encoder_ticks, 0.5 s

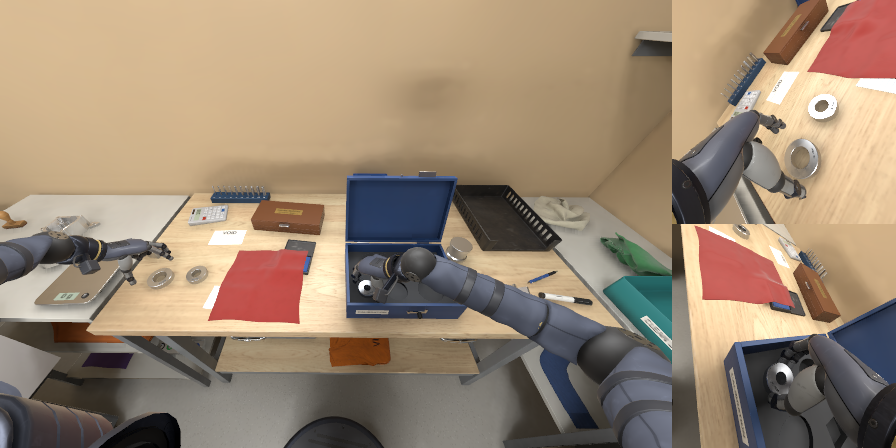R joints 54 33 -76 104 51 -54 15, 490 -15 956, 0 0 -100, 58 81 0, 44, tips 15 14 124, 24 73 125, 6 74 125, -10 43 56, -22 42 51. L joints 89 85 -125 61 152 -41 -78, 437 648 965, 0 0 -100, -94 35 0, 94, tips 15 7 124, 24 -101 126, 6 -101 126, -10 -40 66, -22 -39 59. Torso joints 824. Base. Head 10 43. Camera 131 14 1541, 72 12 -69, 17 -99 0
2662,2422,1183,3227,2625,1432,2223,44,15,14,124,24,73,125,6,74,125,-10,43,56,-22,42,51,3062,3011,628,2745,3782,1576,1161,94,15,7,124,24,-101,126,6,-101,126,-10,-40,66,-22,-39,59,824,0,0,2048,2159,2542

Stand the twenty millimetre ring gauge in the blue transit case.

2673,2425,1172,3229,2627,1435,2231,49,15,11,125,24,76,126,6,77,125,-10,42,56,-22,42,51,2868,2971,758,2690,3866,1587,1087,80,15,-1,125,24,-94,126,6,-94,126,-10,-40,66,-21,-39,60,824,0,0,2048,2159,2542
